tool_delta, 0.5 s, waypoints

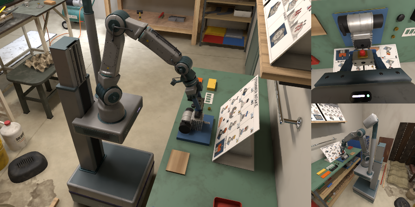R 219 807 987, 40 91 -11, 28 -1 96, 58. Base. Camera 987, 0 63 77, 100 0 0

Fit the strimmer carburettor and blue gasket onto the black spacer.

R505500511500500500495 B500500500
